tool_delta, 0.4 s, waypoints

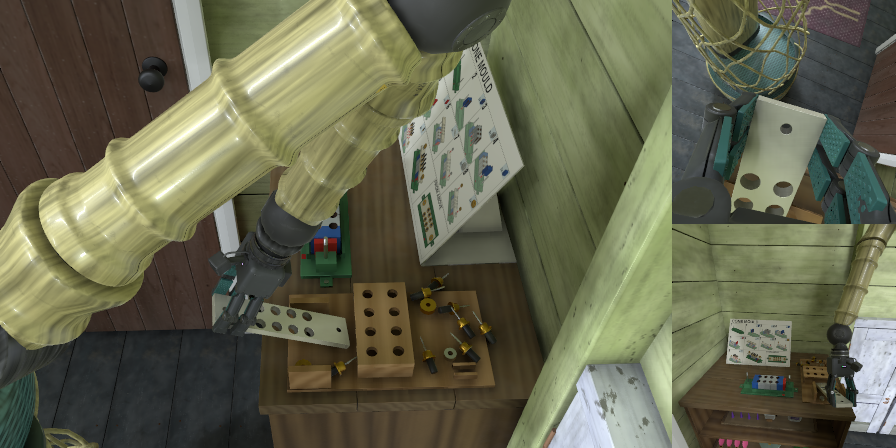R -171 893 624, -47 88 -7, -15 0 99, 58. Base. Camera 1852, 0 74 67, 100 0 0

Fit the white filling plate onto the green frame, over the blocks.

R519498440501498499488 B500500499
